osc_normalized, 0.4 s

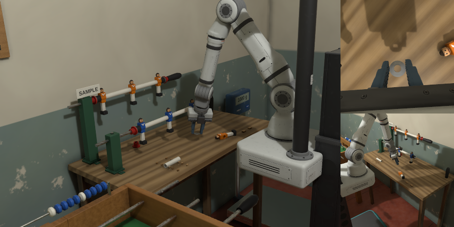R 500 42 62, 33 -12 -94, -62 -78 -12, 31. Base. Camera -644 1293 692, 69 -65 -30, -70 -71 -5

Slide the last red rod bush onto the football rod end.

[0.086, -0.235, 0.094, 0.427, 0.065, -0.096, 0.55, 0.000, 0.000, 0.000]
